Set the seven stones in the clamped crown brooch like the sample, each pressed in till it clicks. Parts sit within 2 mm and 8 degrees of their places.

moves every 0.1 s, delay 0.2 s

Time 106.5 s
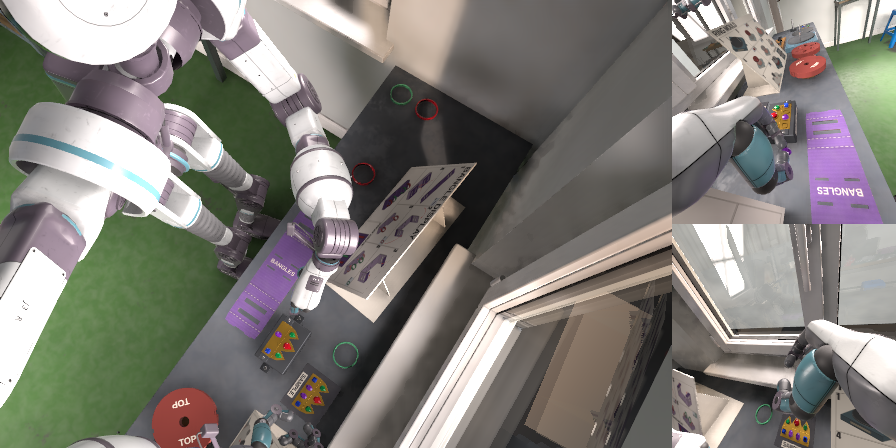C574 R485778231537571560585500448012t524535633i526581635m509554593e396641227 L475832297477597506522499598000t524457633i527431636m509445585e473812421

L484505451499503500500e515486461
L485506455498503500500e531478469
L489506464498502500500e533477476
L492506474499502500500e523482481
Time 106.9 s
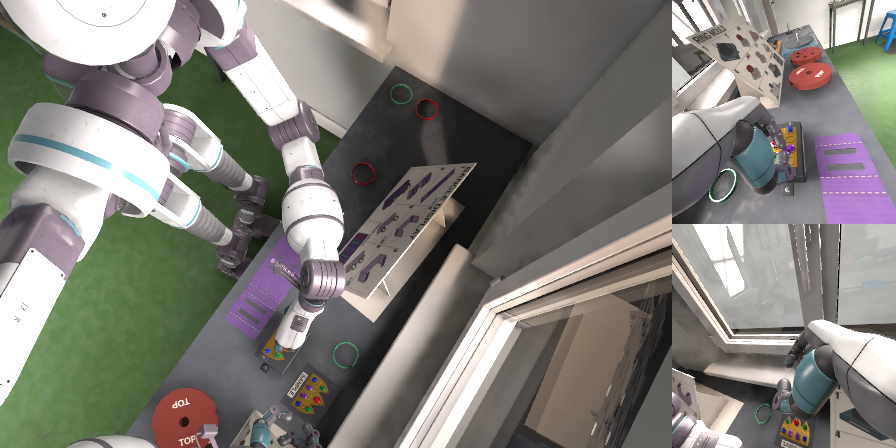C574 R485778231537571560585500448012t524535633i526581635m509554593e396641227 L468834278476597507526499597000t524457633i527431636m509445585e475809407

L496504486499501501500e512491490
L499501495
hold
L500500501499500500500
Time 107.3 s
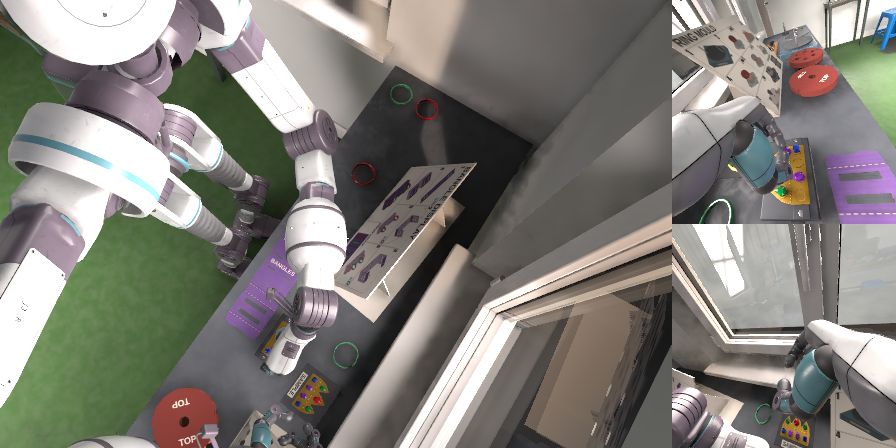C574 R485778231537571560585500448012t524535633i526581635m509554593e396641227 L464836266477597508529499596000t524457633i527431636m509445585e486801398

L501500501
hold
hold
hold
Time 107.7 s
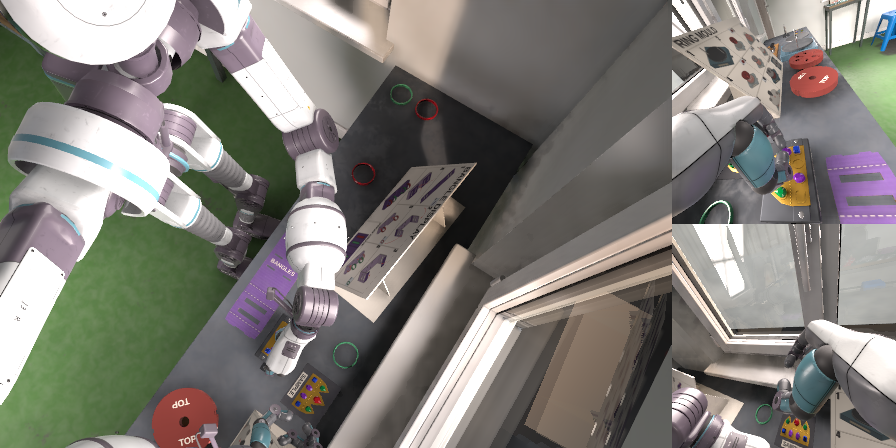C574 R485778231537571560585500448012t524535633i526581635m509554593e396641227 L464836266477597507529500596000t524457633i527431636m509445585e486801398

L498501507500499500500e508498508
L496503513e515496515
L497507513500499500500e511498515
L497510509500499500500e502502510
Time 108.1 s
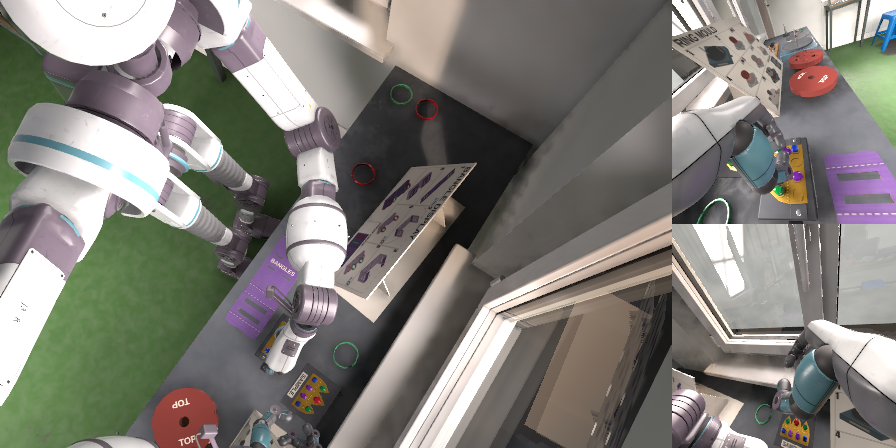C574 R485778231537571560585500448012t524535633i526581635m509554593e396641227 L464836268477597507528500596000t524457633i527431636m509445585e487801400

L498510503
L499508501
L500505500
hold
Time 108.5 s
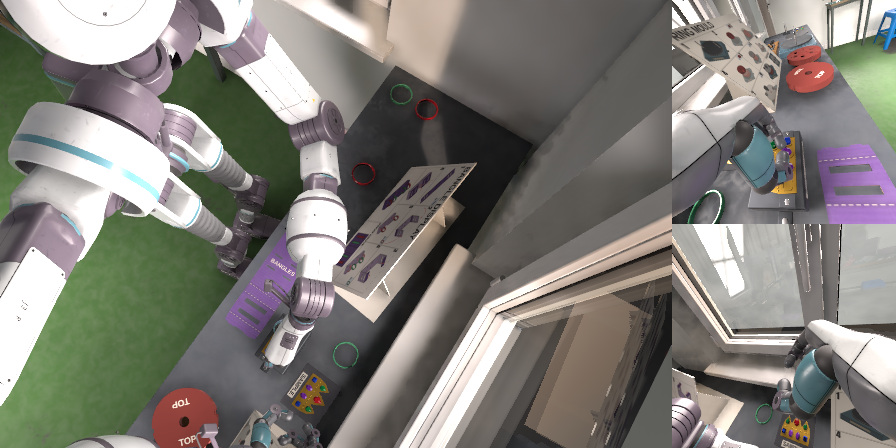C574 R485778231537571560585500448012t524535633i526581635m509554593e396641227 L463840271477597506527500596000t524457633i527431636m509445585e489801404

Lt500499500i500501500
L500503501t500501501i500500499
Li500499500
Lt500502501
